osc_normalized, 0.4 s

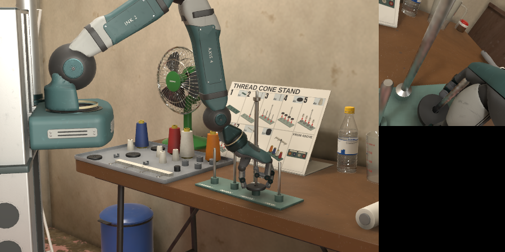R 551 59 782, 4 19 -98, 98 -18 0, 34, tips 15 13 125, 15 80 125, 6 44 67. Base. Camera 114 -1384 1233, 17 97 -19, 99 -17 0

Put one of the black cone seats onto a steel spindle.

[0.001, 0.002, 0.023, 0.000, 0.000, 0.000, 0.21, 0.003, -0.011, 0.000, 0.000, 0.014, 0.000, 0.000, 0.000, 0.013, 0.000, 0.000, 0.000]
